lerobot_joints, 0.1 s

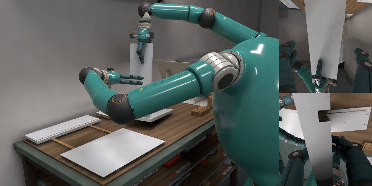R joints 142 16 -103 43 141 -90 126, 500 129 343, -4 12 -99, 29 -95 -13, 5, tips 0 -11 144, 12 12 146, -12 12 146. L joints 45 69 -13 89 -36 70 19, 504 226 266, 11 -98 -19, 99 11 0, 126, tips 0 75 145, 12 -74 146, -12 -74 146. Torso joints 449. Base. Camera -387 979 480, 71 -66 -24, -68 -73 -3
{"right_j1.pos": 141.7, "right_j2.pos": 15.7, "right_j3.pos": -102.5, "right_j4.pos": 42.9, "right_j5.pos": 141.1, "right_j6.pos": -90.2, "right_j7.pos": 126.0, "right_grip.pos": 4, "right_thumb_x.pos": 0.0, "right_thumb_y.pos": -10.5, "right_thumb_z.pos": 144.4, "right_index_x.pos": 11.5, "right_index_y.pos": 11.6, "right_index_z.pos": 146.2, "right_middle_x.pos": -11.5, "right_middle_y.pos": 12.2, "right_middle_z.pos": 146.0, "left_j1.pos": 44.9, "left_j2.pos": 68.5, "left_j3.pos": -13.4, "left_j4.pos": 89.4, "left_j5.pos": -36.2, "left_j6.pos": 70.1, "left_j7.pos": 19.1, "left_grip.pos": 100, "left_thumb_x.pos": 0.0, "left_thumb_y.pos": 75.4, "left_thumb_z.pos": 145.5, "left_index_x.pos": 11.5, "left_index_y.pos": -74.2, "left_index_z.pos": 146.5, "left_middle_x.pos": -11.5, "left_middle_y.pos": -74.4, "left_middle_z.pos": 146.4, "t1.pos": 448.5, "forward.pos": 0.0, "left.pos": 0.0, "turn_left.pos": 0.0}

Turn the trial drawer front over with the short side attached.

{"right_j1.pos": 141.0, "right_j2.pos": 18.2, "right_j3.pos": -102.9, "right_j4.pos": 43.5, "right_j5.pos": 141.5, "right_j6.pos": -88.3, "right_j7.pos": 132.8, "right_grip.pos": 0, "right_thumb_x.pos": 0.0, "right_thumb_y.pos": 19.4, "right_thumb_z.pos": 125.3, "right_index_x.pos": 11.5, "right_index_y.pos": -14.0, "right_index_z.pos": 132.7, "right_middle_x.pos": -11.5, "right_middle_y.pos": -13.7, "right_middle_z.pos": 132.7, "left_j1.pos": 46.7, "left_j2.pos": 66.4, "left_j3.pos": -16.1, "left_j4.pos": 92.3, "left_j5.pos": -38.6, "left_j6.pos": 65.7, "left_j7.pos": 20.9, "left_grip.pos": 100, "left_thumb_x.pos": 0.0, "left_thumb_y.pos": 75.8, "left_thumb_z.pos": 145.6, "left_index_x.pos": 11.5, "left_index_y.pos": -74.4, "left_index_z.pos": 146.5, "left_middle_x.pos": -11.5, "left_middle_y.pos": -74.3, "left_middle_z.pos": 146.5, "t1.pos": 448.5, "forward.pos": -0.1, "left.pos": 0.1, "turn_left.pos": 0.0}
